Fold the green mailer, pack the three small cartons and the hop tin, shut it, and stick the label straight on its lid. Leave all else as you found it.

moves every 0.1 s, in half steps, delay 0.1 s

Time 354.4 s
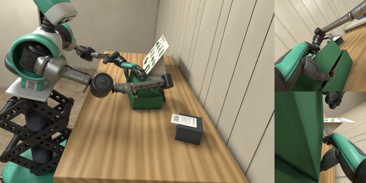C526 R547637522524590536472471591096t516488623i521605625m504607625r488607622l472605602e470599452 L507620519542580457433559545092t517503624i521397625m504396625r487396622l472398604e417614613

L504506507511510513500
Ri500502499 L502506507510510509500t495502500e516466510
L500506506509512506500t494503499
L500506506509512506500
Ri501504499 L499506504509510506500
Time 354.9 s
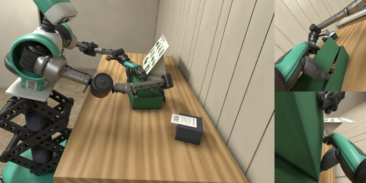C526 R547637522524590536472471592096t516487623i521603625m504607625r488607622l472605602e470599452 L507621520529588462433547557092t517503625i521395624m504396625r487396622l472398604e423604615

L500506502511508507500t494502499i501502501
Rt500501500i501504498 L498506501511506507500
L498506501511506507500i501503501
Rt499500500 L498506501i501504501
Ri500500501
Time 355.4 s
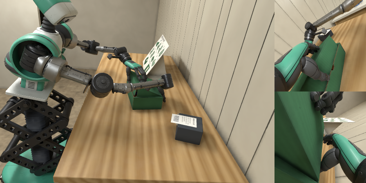C526 R548637522524590536472471592096t515488623i521607623m504607625r488607622l472605602e470599452 L507622521523592468433539563095t515505624i521394624m504396625r487396622l472398604e425602615

Ri500498501 Li500505502
Rt501501500i500499501 Li500506502
Rt501502500
Lt497500499i500507502
Rt501501500 L500504500503502503500
Rt501502501i501499500 L500506502509504506500t497500500
Rt501503501 L499506504513506507500t496499501i501507503
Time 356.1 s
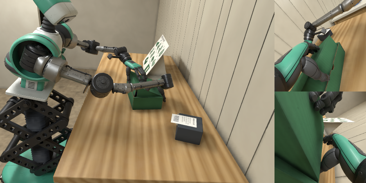C526 R548637522524590536472471591096t515490623i521607624m504607625r488607622l472605602e470599452 L507623521522593469433537564095t515505623i521395624m504396625r487396622l472398604e426601614

L499508504513508507500t497499500
Rt501501500 L497508503512506509500t496498500i500507502
Ri501500500 L494510500516500512500
Rt500498500i500499500 L492510498519496513500
Rt499496500i500498501 L495508497519494513500t498499500
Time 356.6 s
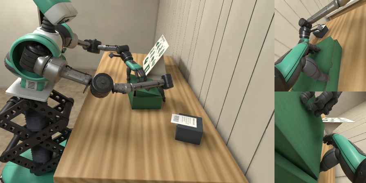C526 R548637522524590536472471592096t516492623i521605624m504607625r488607622l472605602e470599452 L505624522513597480432523570092t513505624i521401626m504396625r487396622l472398604e431598612

Ri500496502 L495508495517494513500t499500500i499500500
Ri500495502 L495508495517496513500t502503500i500498500
Ri500496501 L495508495517496513500t503505500i500497499
Ri500499500 L497508495514496510500i500497499
Ri500501499 L499508496513498507500t501502500
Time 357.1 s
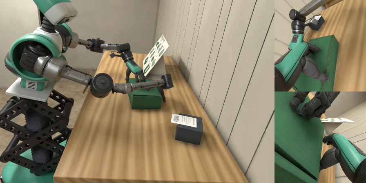C526 R548637522524590536472471591096t515488623i521600626m504607625r488607622l472605602e470599452 L504626521503600494428506569095t514508624i521400626m504396625r487396622l472398604e436596607

Rt500499500 L499508496511500507500i500498499
Ri500499500 L499508498509500506500m500501500
Ri500499500 L500506498506500508500i500499500
L500508500i500499500m500502501
Ri500499500 L500508500503500505500
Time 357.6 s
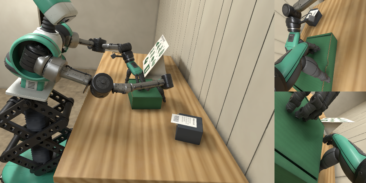C526 R547637522524590536472471591096t515488623i521599625m504607625r488607622l472605602e470599452 L504627521497600503427496568096t515510624i521396625m504395624r487396622l472398604e440594604

Ri500498501
Ri500498501 Lm501502502
Ri500497501
R502498500t500505502i500493501m500495500r500495500l500496502 L498506500t500494501i500502500m501507501r500504500l500504502
R506492501t500510502i500491500m500489500r500490500l501492504 L500496500501500502500t500488500i500507499m500512500r500510500l500509504
R508478502t500511501i500493499m500488500r500489499l501492504 L500482500500500500500t500488500i500507499r500511500l500510504
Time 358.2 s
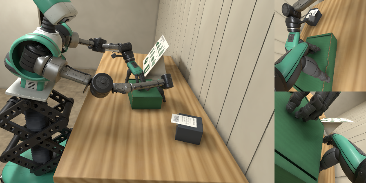C526 R548637522524590536472471591093t515491624i521593627m504604625r488603622l472602604e470599453 L504627521497600503427496568092t515506625i521402627m504397625r487398622l472402605e440594604

R506456501t500512500i500494499m500488500r500490499 L500466500t500490499i500506498m500512500r500511500l500511503e506480501
R502432500t500510499i500492499m500488500r500489500l500494503 L500454500t500489500i500508499m500511500r500511500l500512501
R498408500t500510500i500490500m500488500r500487500l500493503 L500446500t500487500i500512500m500512500r500511500
R496408483502512500500t500512500i500489500m500488500r500488500l500491502 L499452504500502500500t500488500i500513500m500512500r500511500
R496436452503532505500t500512500i500489500m500488500r500488500l500489501 L498472516499506498500t500490500i500513500m500512500r500512500l499506499
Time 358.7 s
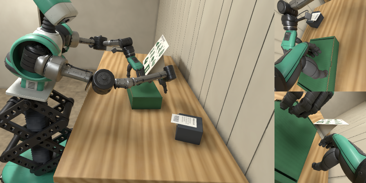C526 R549623522524590536472471591061t515507624i521581626m504585625r488586622l473592608e471594452 L504618521498600503427496568058t515488624i521415625m504416625r487415622l473421610e441589604

R492464424506548510500t500510500i500494500m500489500r500489500l500489500e472536388 L500490527499508496500t500501500i500501500m500501500r500506500l500501499
R490472409507558512500t500508500i500496500m500495500r500495500l500489500e460530377 L501496531501510496500t501491499i500505500m500502500r500505500l500503500
R490472401507566512500t500502500m500497500r500496500l500496500 L501496537501512494500t500498500m500504500r500504500l500502500
R488474398509570513500t500503500l500496500 L499496553500516492500t500497500m500505500
R490472399510572511500t500503499i500497499m500497499l500497500 L500494568499520489500t500498500m500501500
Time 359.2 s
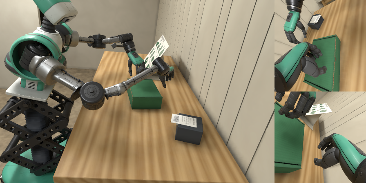C526 R548611502532591527517467593035t515521625i520570626m504572625r488572621l473576609e464600424 L504614528501600503432499574036t515477624i521427625m504426625r487427622l472426609e438588608

R491478403513572505500t500501500i501500500m500499500l500499500 L502494583499526487500t501485497i500507499m500503499
R490486407515572499500t500501500l500499500 L503494589499528485500t500499500i501500500m500501500
R491494413516572496500i500502500 L501494579501524488500t500492498i500505499m500505499
R494496418516572492500 L500496560500518492500t499507502i500498501m500500501
R495498419517572490500 L502496544500514494500
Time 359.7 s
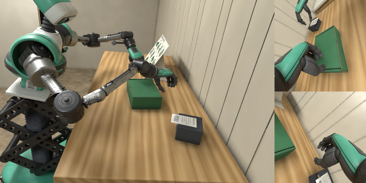C526 R546606476543589513570458558032t515523624i521570625m504570625r488571621l473573609e448600402 L505613548514599501450506586025t515471623i521431625m504430625r487429622l472427609e425590619

R495500419517572488500 L502498535501510496500t500507501
R497500419517574488500 L501496531501510496500m500499500
R498500423517572488500 L501498529501510496500t500501500e487492511
R498502440513556491500 L501498523
R499502463507536496500 L501500515500504498500
